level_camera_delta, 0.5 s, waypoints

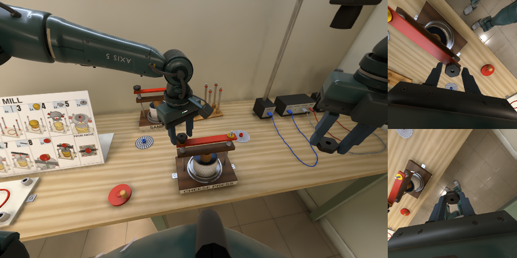R 260 214 199, 0 100 0, 87 0 -49, 34. L -38 329 330, 0 100 0, -79 0 -61, 47. Base. Head 5 42. Camera 546, 0 67 74, 100 0 0

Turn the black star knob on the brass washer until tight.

R500500500500500500496 L500499500500417500500 B500500500 E499500
